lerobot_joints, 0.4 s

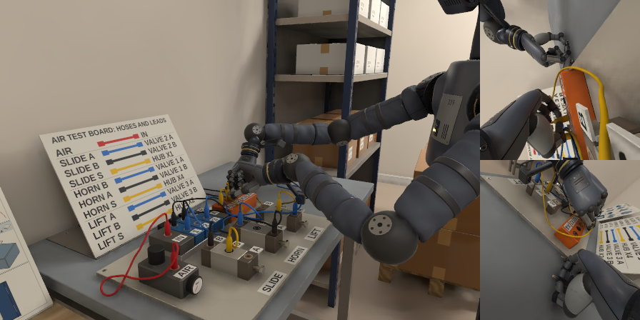R joints 58 25 -51 59 85 -73 -59, 633 -143 836, 0 0 -100, 20 98 0, 0, tips 18 35 106, 19 55 107, 6 45 62, -10 43 56, -22 42 50. L joints 44 20 -60 95 -6 -52 -11, 664 36 907, 81 34 -48, -43 90 -9, 0, tips 15 -36 106, 18 -57 109, 6 -45 62, -10 -43 56, -22 -42 51. Torso joints 676. Base. Camera 448 938 1251, 18 -95 -25, -98 -19 0
{"right_j1.pos": 58.0, "right_j2.pos": 25.4, "right_j3.pos": -51.3, "right_j4.pos": 59.0, "right_j5.pos": 84.8, "right_j6.pos": -73.0, "right_j7.pos": -59.4, "right_grip.pos": 0, "right_thumb_x.pos": 17.7, "right_thumb_y.pos": 35.1, "right_thumb_z.pos": 105.9, "right_index_x.pos": 18.8, "right_index_y.pos": 55.3, "right_index_z.pos": 107.3, "right_middle_x.pos": 6.5, "right_middle_y.pos": 45.3, "right_middle_z.pos": 62.2, "right_ring_x.pos": -9.9, "right_ring_y.pos": 42.8, "right_ring_z.pos": 55.6, "right_little_x.pos": -21.8, "right_little_y.pos": 41.7, "right_little_z.pos": 50.5, "left_j1.pos": 44.1, "left_j2.pos": 20.2, "left_j3.pos": -59.5, "left_j4.pos": 95.2, "left_j5.pos": -5.6, "left_j6.pos": -51.7, "left_j7.pos": -11.0, "left_grip.pos": 0, "left_thumb_x.pos": 14.9, "left_thumb_y.pos": -36.1, "left_thumb_z.pos": 105.8, "left_index_x.pos": 18.4, "left_index_y.pos": -56.6, "left_index_z.pos": 109.3, "left_middle_x.pos": 6.1, "left_middle_y.pos": -45.0, "left_middle_z.pos": 62.4, "left_ring_x.pos": -9.8, "left_ring_y.pos": -42.9, "left_ring_z.pos": 55.6, "left_little_x.pos": -22.1, "left_little_y.pos": -42.1, "left_little_z.pos": 50.7, "t1.pos": 675.9, "forward.pos": 0.0, "left.pos": 0.0, "turn_left.pos": 0.0}

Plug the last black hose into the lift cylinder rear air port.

{"right_j1.pos": 58.0, "right_j2.pos": 25.3, "right_j3.pos": -51.3, "right_j4.pos": 58.8, "right_j5.pos": 84.8, "right_j6.pos": -73.0, "right_j7.pos": -59.6, "right_grip.pos": 0, "right_thumb_x.pos": 19.7, "right_thumb_y.pos": 52.4, "right_thumb_z.pos": 97.6, "right_index_x.pos": 23.7, "right_index_y.pos": 35.6, "right_index_z.pos": 90.4, "right_middle_x.pos": 6.5, "right_middle_y.pos": 44.5, "right_middle_z.pos": 62.8, "right_ring_x.pos": -10.0, "right_ring_y.pos": 43.0, "right_ring_z.pos": 55.3, "right_little_x.pos": -21.2, "right_little_y.pos": 41.3, "right_little_z.pos": 50.8, "left_j1.pos": 44.5, "left_j2.pos": 19.9, "left_j3.pos": -59.5, "left_j4.pos": 95.1, "left_j5.pos": -5.3, "left_j6.pos": -52.2, "left_j7.pos": -11.3, "left_grip.pos": 1, "left_thumb_x.pos": 18.9, "left_thumb_y.pos": -49.9, "left_thumb_z.pos": 98.6, "left_index_x.pos": 21.5, "left_index_y.pos": -41.3, "left_index_z.pos": 99.7, "left_middle_x.pos": 6.1, "left_middle_y.pos": -44.5, "left_middle_z.pos": 63.1, "left_ring_x.pos": -9.9, "left_ring_y.pos": -43.1, "left_ring_z.pos": 55.5, "left_little_x.pos": -21.7, "left_little_y.pos": -41.9, "left_little_z.pos": 51.0, "t1.pos": 675.8, "forward.pos": 0.0, "left.pos": 0.0, "turn_left.pos": 0.0}
